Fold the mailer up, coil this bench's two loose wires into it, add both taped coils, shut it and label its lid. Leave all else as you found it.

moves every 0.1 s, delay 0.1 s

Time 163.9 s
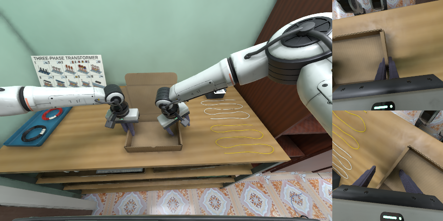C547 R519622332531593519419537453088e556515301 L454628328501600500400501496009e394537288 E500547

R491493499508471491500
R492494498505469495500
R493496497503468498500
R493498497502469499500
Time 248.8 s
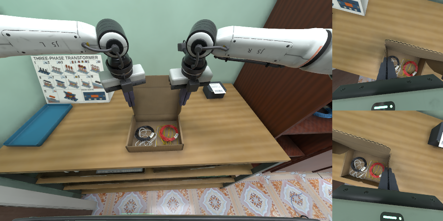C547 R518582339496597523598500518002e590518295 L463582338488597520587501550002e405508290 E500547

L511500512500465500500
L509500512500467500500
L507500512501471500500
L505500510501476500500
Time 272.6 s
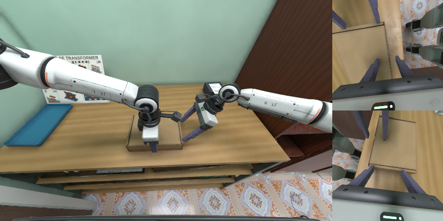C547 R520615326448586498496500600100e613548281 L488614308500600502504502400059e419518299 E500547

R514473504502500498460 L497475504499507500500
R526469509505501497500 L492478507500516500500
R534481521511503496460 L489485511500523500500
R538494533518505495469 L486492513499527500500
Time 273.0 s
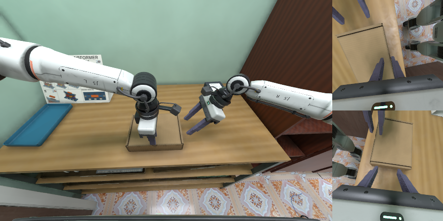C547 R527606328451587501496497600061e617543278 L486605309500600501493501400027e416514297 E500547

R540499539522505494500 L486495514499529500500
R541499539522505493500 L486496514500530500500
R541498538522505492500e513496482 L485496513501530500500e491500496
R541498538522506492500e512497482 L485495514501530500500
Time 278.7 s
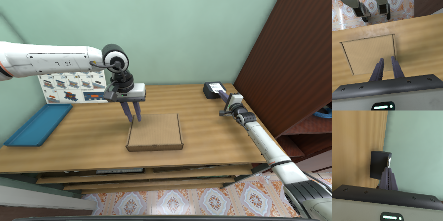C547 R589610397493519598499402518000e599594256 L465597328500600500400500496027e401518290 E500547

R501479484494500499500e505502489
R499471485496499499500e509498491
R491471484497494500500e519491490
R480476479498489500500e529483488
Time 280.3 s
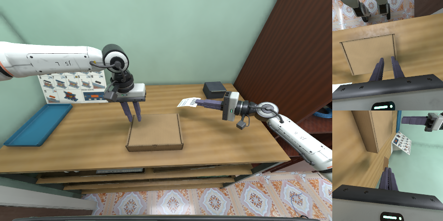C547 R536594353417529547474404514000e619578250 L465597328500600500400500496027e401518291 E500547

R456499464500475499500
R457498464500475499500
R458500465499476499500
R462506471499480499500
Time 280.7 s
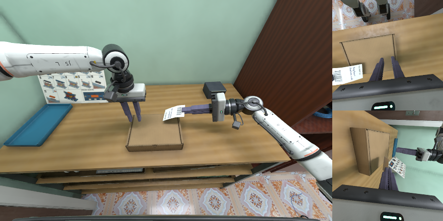C547 R517593337406530513470405503000e612581259 L465597328500600500400500496027e401518291 E500547

R467514480499486498500 L503501500
R472523489500493497500 L512505500
R477527496500497498500 L523510501e518501510
R484525499 L531514501e525502513
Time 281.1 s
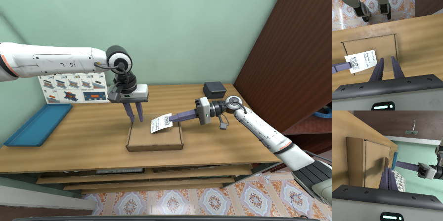C547 R503600329406533496467406498000e604584266 L469598328500600500400500496027e403518292 E500547

R489520500500501499500 L531517501
R491517500 L523521501
R493514500 L514523501
R496508500 L508521500
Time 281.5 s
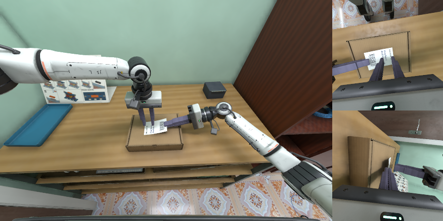C547 R498609329406534496466406498000e599587267 L480606329500600500400499496027e413521297 E500547

L504517500
L501515500
L500512500
L500506500
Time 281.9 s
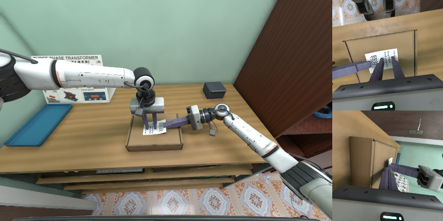C547 R497611329406535496465406498000e598588267 L482614329500600500400500496027e416526299 E500547

hold
L499504500
hold
R500500500500500500500
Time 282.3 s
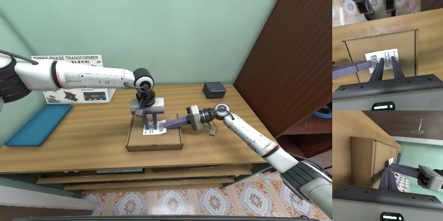C547 R497611329406535496465406498000e598588267 L482614329501600500400501496027e416526299 E500547

hold
hold
hold
R500499500500500501513 L499504500
L499505500
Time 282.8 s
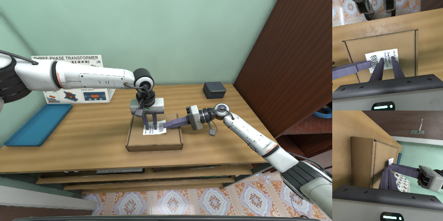C547 R497611329407536496464407498000e598588267 L482614329501600500400501496027e416526299 E500547

hold
L499505500
hold
R503504500499500500500
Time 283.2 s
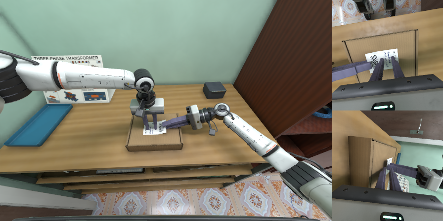C547 R497610329406535497465406498013e598588267 L482614329500600500400500496027e416526299 E500547

R512500501
R522495501499500500500 L500504500
R527490502 L502498500
R528487502 L507491500
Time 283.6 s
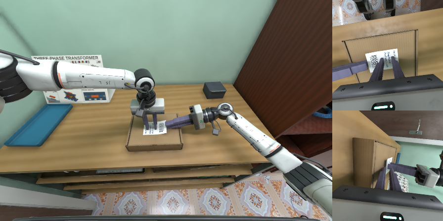C547 R502609330406534496466406498014e600587266 L482614329500600500400500496027e416526299 E500547

R534481502 L516490501
R537476501 L522495501
R532478501 L519502500
R524485501 L511506500
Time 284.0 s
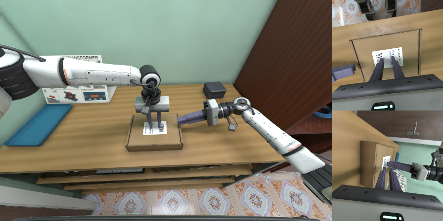C547 R516601330406534496466406499014e608582263 L488611329500600500400500496027e421525300 E500547

R512492501 L505509500
L502510500
R500500500 L501507501
hold
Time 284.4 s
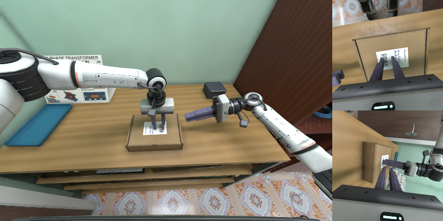C547 R522596330406534496466406499014e611579263 L491614329500600500400500496027e424527301 E500547

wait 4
R500501501
hold
hold
hold
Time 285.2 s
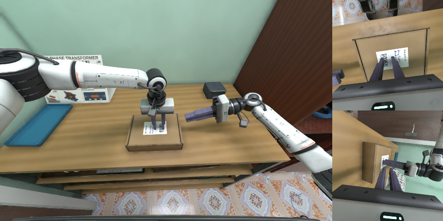C547 R522597330406534496466406499014e611580263 L491614329500600500400500496027e425527302 E500547

R507491499500500500540 L500492500500500500540
R514482497500500500540 L498478500500500500540
R516479495500500500540 L488467498500500500540
R512482495500500500540 L474466494499500500540
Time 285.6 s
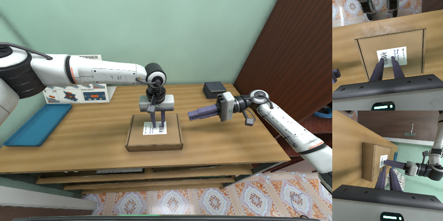C547 R526592329406534496466406499014e613578261 L490608329500600500400500495027e423525301 E500547

R507490497500500500540 L462470492499500500540
R502497499500499500525 L456474490500500500524e459484481
L454476489e457486477
L453477489e459490475
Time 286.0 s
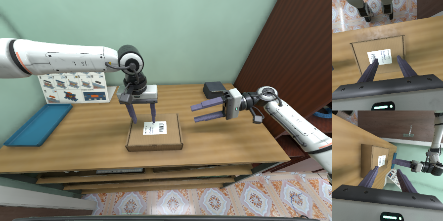C547 R529588328406534496466406499070e616575260 L474595325500600501400500496070e409517295 E500547

L453478490e463493474
L456478491e466494473
L465482492
L474487494
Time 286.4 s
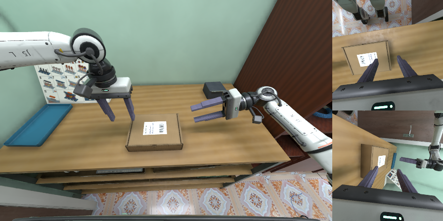C547 R529588328406534496466406498070e616576261 L454586321500600501400500495070e392514283 E500547

L486494497
R500500500
hold
hold
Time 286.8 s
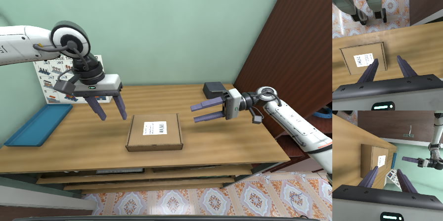C547 R529588328406534496466406498070e616576261 L449583320500600500400500496070e386514278 E500547

hold
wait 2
R500500499
hold
hold
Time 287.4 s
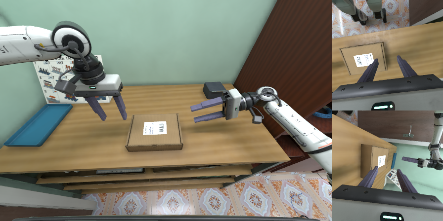C547 R529588328406534496466406498070e616576260 L449583320500600500400500495070e387514278 E500547

hold
hold
hold
hold
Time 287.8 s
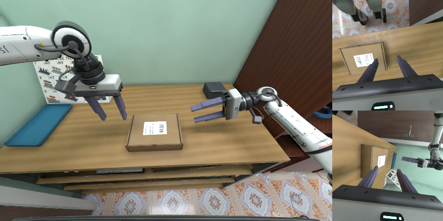C547 R529588328406534496466406498070e616576260 L449583320500600500400500495070e387514278 E500547

hold
hold
hold
hold
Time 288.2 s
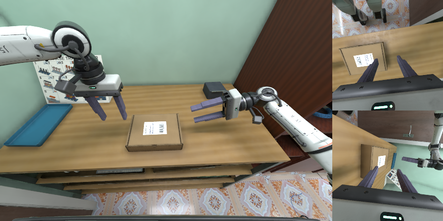C547 R529588328406534496466406498070e616576260 L449583320500600500400500495070e387514278 E500547

done
